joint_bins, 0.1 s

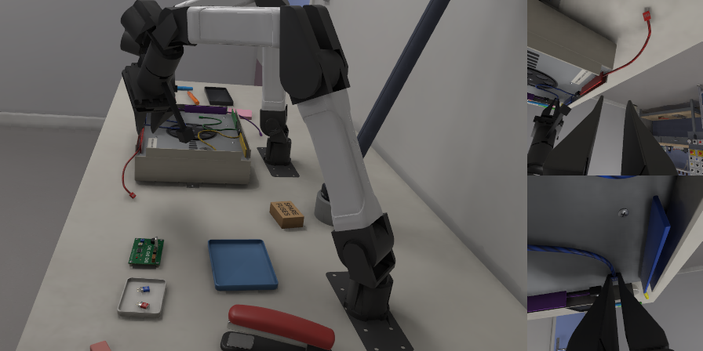R joints -18 6 111 51 123 68, 353 -459 76, 0 -58 -82, 100 -1 0, 8. L joints 47 28 69 45 76 -18, 389 -92 147, 22 -60 -77, 94 35 0, 26. Camera 403 918 489, -23 -89 -39, -97 20 10

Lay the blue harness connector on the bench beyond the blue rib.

128 126 124 134 127 124 9 128 128 128 128 128 128 90
